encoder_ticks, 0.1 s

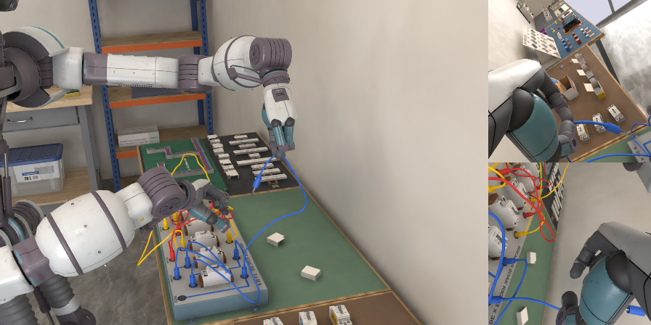R joints 47 45 -43 108 88 -47 -82, 671 -71 222, 64 33 -69, -29 94 18, 12, tips 24 35 133, 26 81 135, 9 55 93. L joints 87 25 -66 78 85 -69 -12, 789 -33 379, 2 -3 -100, -48 88 -4, 0, tips 24 -49 134, 28 -65 136, 9 -56 79. Torso joints 568. Base. Camera 1005 -1167 843, -24 89 -38, 97 24 -4
2580,2562,1554,3281,3053,1512,1113,12,24,35,133,26,81,135,9,55,93,3042,2334,1298,2940,3017,1259,1910,0,24,-49,134,28,-65,136,9,-56,79,568,0,0,2048

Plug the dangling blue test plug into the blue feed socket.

2642,2552,1569,3260,3118,1432,1096,12,24,35,134,26,81,134,9,54,94,3042,2334,1298,2940,3017,1260,1910,0,29,-72,119,33,-44,120,9,-56,79,568,0,0,2048
